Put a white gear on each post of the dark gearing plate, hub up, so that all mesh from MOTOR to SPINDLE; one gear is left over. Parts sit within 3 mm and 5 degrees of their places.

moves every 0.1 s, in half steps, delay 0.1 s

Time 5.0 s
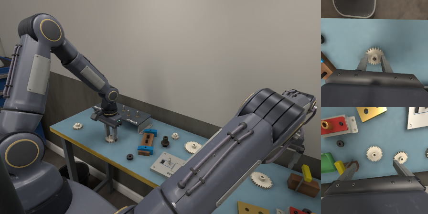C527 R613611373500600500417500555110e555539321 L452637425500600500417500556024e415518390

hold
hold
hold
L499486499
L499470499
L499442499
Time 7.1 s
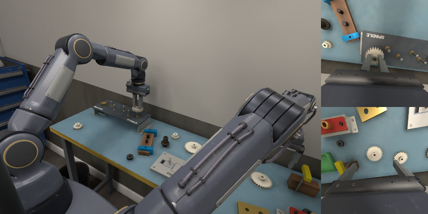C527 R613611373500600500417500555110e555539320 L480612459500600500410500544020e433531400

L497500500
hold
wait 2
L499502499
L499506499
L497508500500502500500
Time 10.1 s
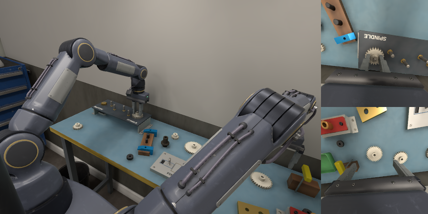C527 R613611373500600500417500555110e555539320 L480622460500600500411500545030e434534403

L497490497
L497478497
L504464496
L517450491
L540454480500500500506
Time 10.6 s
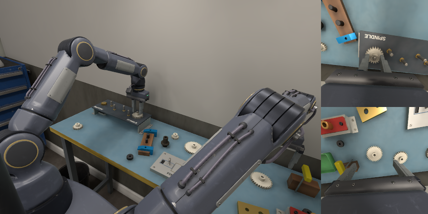C527 R613611373500600500417500555110e555539320 L481617459500600500411500545030e434532401

L566472467500502500500
L586490459500504500500
L596498454500506500500
L597500453500508500500
L599500452500508500500
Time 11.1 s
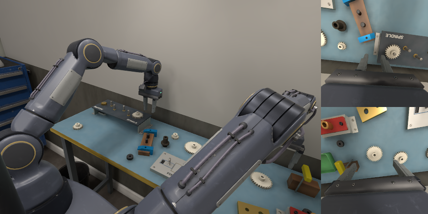C527 R613611373500600500417500555110e555539320 L501612450500600500412500548036e447535397

L597500453500508500500
L597506453501506499500
L585522457501506499500
L569544464499506499500
L544558479499506499500
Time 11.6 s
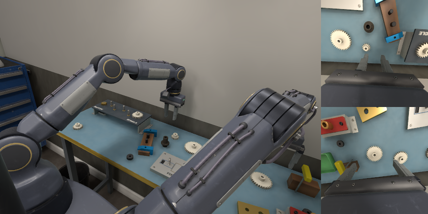C527 R613611373500600500417500555110e555539320 L526615438499600500416499554036e464547393

L523562489
L507550496
L499534499
L496518499
L497508500
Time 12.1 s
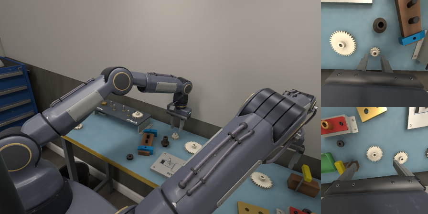C527 R613611373500600500417500555110e555539320 L531628436500600500417500556036e467552394

hold
hold
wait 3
L494498500
hold
hold
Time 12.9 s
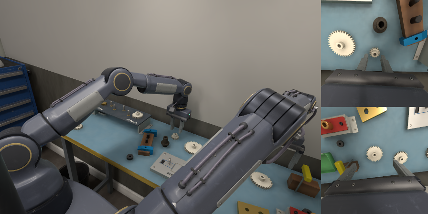C527 R613611373500600500417500555110e555539320 L531629436500600500417500556036e467552394

hold
L496506499
L496516499
L497524500
L497528500
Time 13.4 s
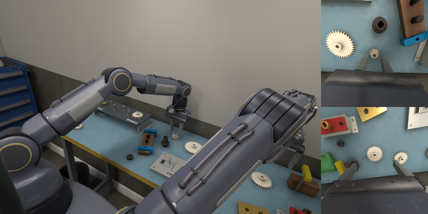C527 R613611373500600500417500555110e555539320 L531632436500600500417500555036e467554394

L497526500
L497520497
hold
hold
L497498500
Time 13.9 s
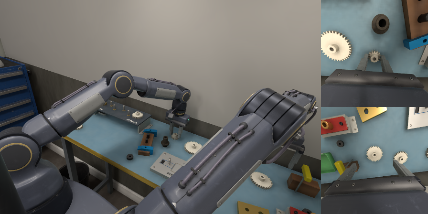C527 R613611373500600500417500555110e555539320 L531637436500600500417500555036e468555395

L497498500500500500478
hold
hold
hold
hold
hold
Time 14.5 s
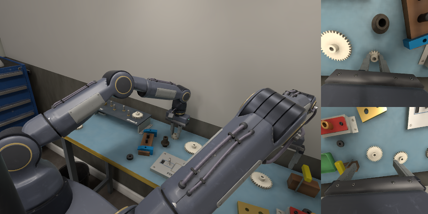C527 R613611373500600500417500555110e555539320 L531637436500600500417500555020e468556395

hold
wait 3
R496498499500500500460 L496486499
R496500499500500500460 L496468499
R497502500500500500460 L499440499
R497504500 L494418500
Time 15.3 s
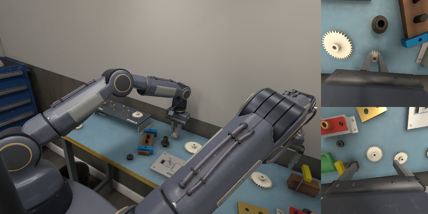C527 R613612373500600500417500555107e555539320 L531630436500600500417500555020e467553394

R497506500500500500460 L479404507
R496508499501500499460 L462402516500498500500
R496512499501500499460 L436426527500496500500
R499514499500498500467 L411450538500496500500
R497518500500490500500 L397476544500494500500
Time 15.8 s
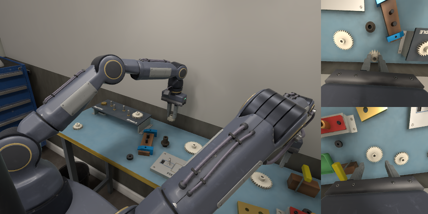C527 R613615373500600500416500555047e556540321 L519609442500600500416500554020e457540394

R497520500500480500500 L393492546500494500500
R499520499500470500500 L393500546500494500500
R497520500500464500500 L391498547500494500500
R497520500501460499500 L394498547500492500500
R499520499501460499500 L395498546500492500500
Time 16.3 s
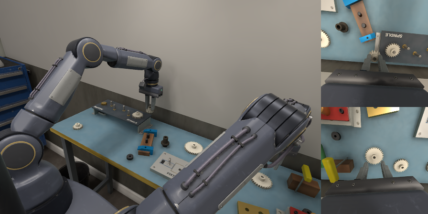C527 R613621373500600500405500530037e558542320 L491608454500600500413500548020e439531398

R499518499500460500500 L393500546501494501500
R497518500500462500500 L394498544501494501500
R499514499500462500500 L394498547500494500500
R499512499500462500500 L395498546500494500500
R499512499501466499500 L400500544500494500500
